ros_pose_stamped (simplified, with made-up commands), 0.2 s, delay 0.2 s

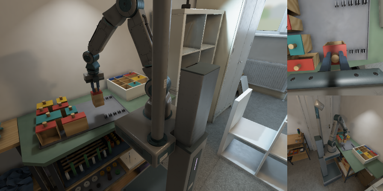R 452 166 213, 15 -1 -99, -15 -99 -1, 19. Base. Camera -382 501 617, 65 -59 -48, -68 -74 -2
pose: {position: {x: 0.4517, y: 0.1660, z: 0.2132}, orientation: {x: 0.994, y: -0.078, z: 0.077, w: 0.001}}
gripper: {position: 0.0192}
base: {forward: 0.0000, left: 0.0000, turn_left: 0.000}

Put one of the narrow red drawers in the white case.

pose: {position: {x: 0.5353, y: 0.0825, z: 0.2289}, orientation: {x: 0.995, y: -0.062, z: 0.076, w: 0.003}}
gripper: {position: 0.0005}
base: {forward: -0.0001, left: 0.0000, turn_left: 0.000}
